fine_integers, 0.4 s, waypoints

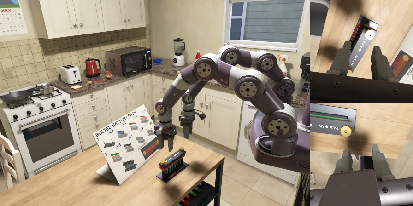R 463 1 189, -1 -1 -100, 0 -100 1, 39. L 514 174 201, -1 0 -100, 100 -5 -1, 39. Base. Camera 117 982 831, 44 -80 -40, -89 -46 -5
46292,83,18894,31354,-21,-204,3900,51382,17408,20080,-22725,-21597,94,3901,0,0,0

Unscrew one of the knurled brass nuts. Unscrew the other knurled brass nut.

48306,2273,18164,31417,-8,-97,3900,53068,17007,18365,-25335,-18544,23,3901,-10,-15,-1
